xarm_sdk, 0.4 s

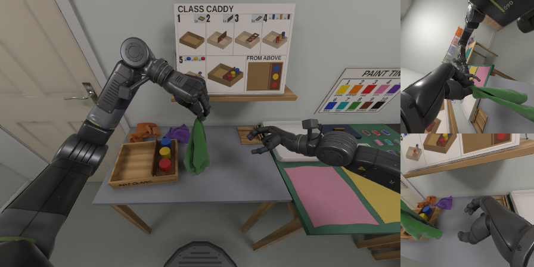R 440 -199 222, 6 76 -64, 100 -8 0, 55, tips 15 12 124, 24 82 125, 7 82 125, -10 41 66, -21 39 59. L 431 -8 362, 10 -47 -88, 60 73 -32, 0, tips 14 -39 126, 24 -49 125, 6 -48 126, -10 -43 56, -22 -42 51. Base. Head 0 42. Camera 94 -2 612, 72 0 -70, 0 -100 0
right.set_servo_cartesian([439.9, -199.2, 222.1, -179.9, -50.0, 85.1])
right.set_gripper_position(487)
right.move_thumb(15.1, 11.8, 124.1)
right.move_index(23.5, 81.6, 125.2)
right.move_middle(6.8, 82.0, 124.9)
right.move_ring(-9.7, 40.7, 65.9)
right.move_little(-21.5, 39.4, 59.0)
left.set_servo_cartesian([431.2, -7.5, 361.6, -159.8, 20.8, 148.1])
left.set_gripper_position(0)
left.move_thumb(14.3, -38.9, 125.7)
left.move_index(23.6, -48.9, 125.3)
left.move_middle(6.5, -48.0, 126.1)
left.move_ring(-9.8, -43.4, 55.6)
left.move_little(-22.0, -42.0, 50.6)
base.move(0.0, 0.0, 0.0)
head.move(-0.1, 42.0)

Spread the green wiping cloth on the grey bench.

right.set_servo_cartesian([439.7, -199.2, 222.0, -179.9, -50.0, 85.2])
right.set_gripper_position(486)
right.move_thumb(15.0, 12.5, 124.3)
right.move_ring(-9.7, 40.6, 65.6)
right.move_little(-21.3, 39.5, 59.1)
left.set_servo_cartesian([425.9, -10.3, 361.4, -161.4, 27.1, 136.6])
left.move_thumb(15.7, -54.0, 120.9)
left.move_index(22.5, -45.7, 123.2)
left.move_middle(5.7, -42.0, 122.9)
left.move_ring(-10.3, -43.0, 55.7)
left.move_little(-21.6, -41.7, 50.9)
base.move(0.0, 0.1, 0.0)
